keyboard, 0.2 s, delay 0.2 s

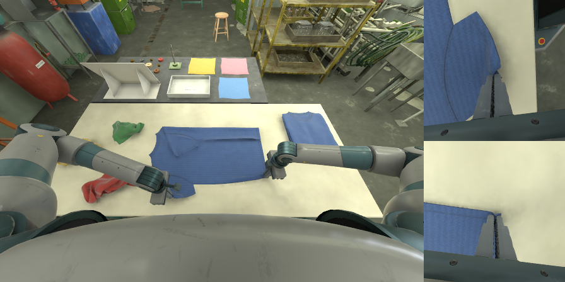R 297 756 250, 0 100 -3, -1 -3 -100, 4. L -214 743 145, 0 100 -1, 0 -1 -100, 2. Base. Head 0 58. Camera 1598, 0 85 53, 100 0 0

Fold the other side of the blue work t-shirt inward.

R> r8 w8 k3 x1 L> a1 r22 w22 k2 x2
